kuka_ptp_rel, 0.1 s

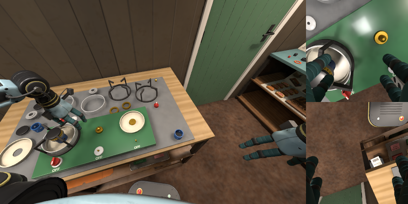R joints 94 107 -84 144 -83 97 127, 275 -352 218, -1 1 -100, 0 100 1, 112, tips 19 -66 131, 19 66 131, -19 66 131, -19 -66 131. L joints 36 103 -45 126 -86 77 -71, 342 391 167, 0 0 -100, -14 -99 0, 76, tips 19 46 131, 19 -46 131, -19 -46 131, -19 46 131. Torso joints 736. Base. Camera 130 2 611, 63 8 -77, 11 -99 -1

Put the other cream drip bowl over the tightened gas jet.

R: PTP_REL {A1 -0.04, A2 0.14, A3 -0.07, A4 -0.13, A5 -0.06, A6 -0.08, A7 -0.28}
L: PTP_REL {A1 0.01, A2 -0.14, A3 0.14, A4 0.11, A5 -0.09, A6 0.19, A7 0.23}
L: GRIP(76.1)
SET_base({forward -8.0, left 21.2, turn_left 0.00})
